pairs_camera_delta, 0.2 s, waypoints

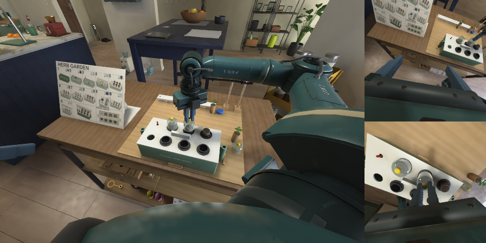R 28 -12 536, 1 73 69, 91 -29 29, 13. L -352 46 262, 13 3 99, 99 11 -13, 110. Base. Head -35 44. Camera 533, 0 -72 -69

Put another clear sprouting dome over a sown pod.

R: position x=+0 y=+10 z=+9 rotation rx=+0.0 ry=-0.2 rz=+0.2 grip=-13 | L: position x=+0 y=+0 z=+0
